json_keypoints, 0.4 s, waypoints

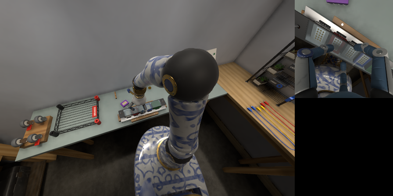R 362 149 69, 0 9 -100, 20 -98 -9, 58, tips 0 -37 143, 33 18 143, -33 17 143. Base. Camera 12 140 673, 57 -9 -81, -15 -99 0
{"arm": {"points": [362.0, 137.6, 188.8, 354.0, 186.9, 72.9, 369.5, 110.6, 65.7], "thumb": [0.0, -36.8, 142.6], "index": [32.8, 17.5, 143.1], "middle": [-33.1, 17.0, 142.6]}, "base": [0.0, 0.0, 0.000]}

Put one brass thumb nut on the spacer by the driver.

{"arm": {"points": [362.3, 133.3, 190.3, 352.6, 195.7, 77.4, 370.9, 101.8, 65.2], "thumb": [0.0, -45.8, 146.6], "index": [39.7, 23.1, 147.2], "middle": [-39.8, 23.2, 146.9]}, "base": [0.4, -0.1, 0.000]}
